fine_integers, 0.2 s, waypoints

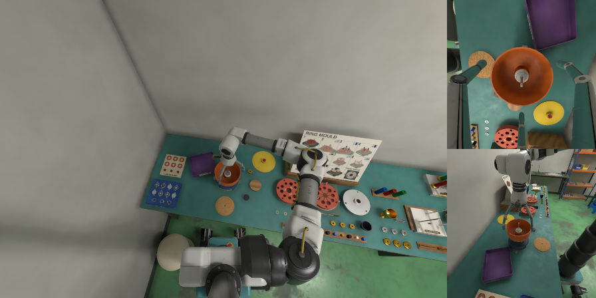R 479 -32 172, -1 0 -100, 84 -54 -1, 174, tips 0 -94 200, 81 47 199, -81 47 200. Base. Camera 44 -7 1225, 48 0 -88, -1 -100 0
47869,-3184,17218,-27500,-15118,97,17411,0,-9363,19974,8073,4689,19949,-8069,4701,19985,0,0,0

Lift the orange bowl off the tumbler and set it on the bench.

47901,-3175,14623,-27968,-14336,-11,15902,0,-8392,19976,7203,4174,19951,-7309,4194,19986,-8,-4,0
